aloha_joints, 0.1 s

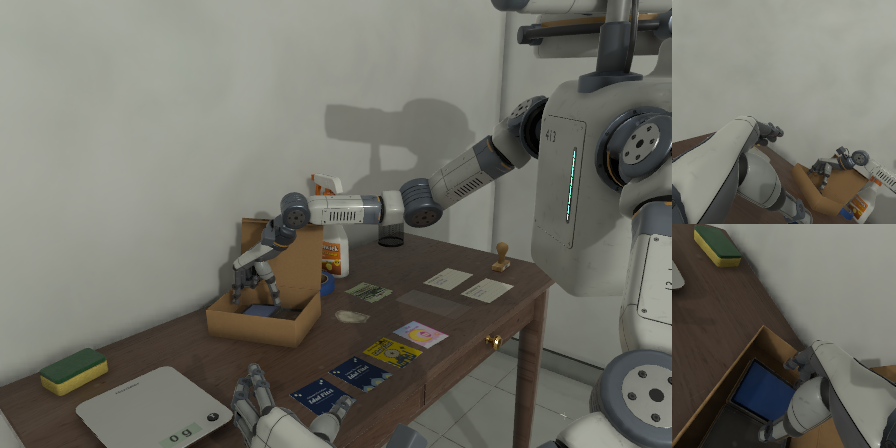R joints 45 25 -29 58 22 -62 29, 605 -278 59, -3 3 -100, 96 -29 -4, 57, tips 15 -4 125, 15 93 127, 6 44 74, -10 41 64, -22 39 59. L joints 26 41 -34 49 -16 71 132, 481 198 158, -3 -100 -5, -94 5 -34, 96, tips 15 12 123, 21 -106 124, 4 -106 125, -13 -107 122, -28 -104 102. Torso joints 581. Camera 436 723 524, -1 -96 -29, -100 2 -3
[0.450, 0.713, -0.585, 0.858, -0.281, 1.240, 2.297, 1.00, 0.015, 0.012, 0.123, 0.021, -0.106, 0.124, 0.004, -0.106, 0.125, -0.013, -0.107, 0.122, -0.028, -0.104, 0.102, 0.781, 0.442, -0.500, 1.012, 0.385, -1.079, 0.503, 0.59, 0.015, -0.004, 0.125, 0.015, 0.093, 0.127, 0.006, 0.044, 0.074, -0.010, 0.041, 0.064, -0.022, 0.039, 0.059, 0.581]

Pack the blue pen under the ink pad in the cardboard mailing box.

[0.450, 0.712, -0.585, 0.857, -0.282, 1.241, 2.296, 1.00, 0.015, 0.012, 0.123, 0.021, -0.106, 0.124, 0.004, -0.106, 0.125, -0.013, -0.107, 0.122, -0.028, -0.104, 0.102, 0.775, 0.496, -0.516, 1.150, 0.406, -1.143, 0.546, 0.60, 0.015, -0.004, 0.125, 0.015, 0.097, 0.125, 0.006, 0.044, 0.074, -0.010, 0.041, 0.065, -0.021, 0.039, 0.059, 0.582]
